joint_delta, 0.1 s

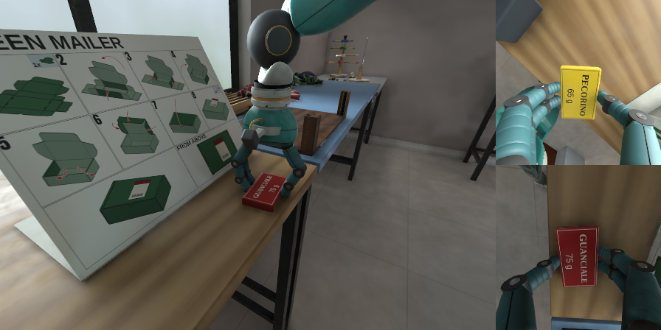R joints 88 83 -104 114 86 -56 29, 392 -343 19, 0 0 -100, 94 35 0, 53, tips 0 -35 145, 12 35 146, -12 35 146. L joints 97 60 -82 127 -88 79 55, 352 125 137, 0 0 -100, 85 -52 0, 49, tips 0 34 145, 12 -32 146, -12 -32 147. Torso joints 471. Base. Head -46 28. Camera 171 -65 249, 62 -63 -47, -72 -70 0

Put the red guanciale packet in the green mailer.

R503503502502503496499486t500513497i500489498m500489498 L500500500500500500500485t500486497i500511498m500512498 B500500500 E501500
